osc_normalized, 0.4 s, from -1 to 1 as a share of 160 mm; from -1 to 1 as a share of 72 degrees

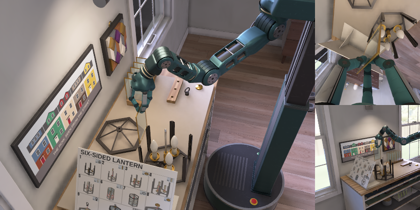R 521 457 1202, 1 34 -94, -100 -1 -2, 0, tips 0 -10 152, 6 4 152, -6 4 151. Base. Camera 174 1265 2116, 23 -66 -71, -95 -30 -3

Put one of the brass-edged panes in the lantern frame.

[-0.008, 0.001, -0.039, 0.005, -0.008, 0.000, 0.84, 0.000, 0.006, 0.000, 0.000, -0.006, 0.000, 0.000, 0.000, 0.000, 0.000, 0.000, 0.000]
